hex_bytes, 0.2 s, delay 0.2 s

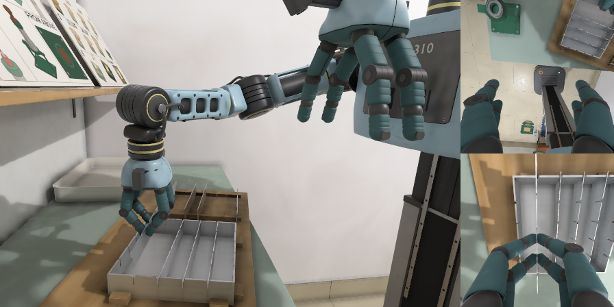R -140 254 483, 1 100 7, 100 0 -3, 0, tips 19 -6 129, 19 5 130, -19 5 131, -19 -6 130. L 133 25 312, 0 100 0, -25 0 97, 112, tips 19 66 131, 19 -66 131, -19 -66 131, -19 66 131. Base. Camera 354, 1 22 97, 100 -5 0

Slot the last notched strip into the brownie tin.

801801805800800800FFF800800800800800800800800800800800800800800800800800800000800800800800800800800800800800800800800800800
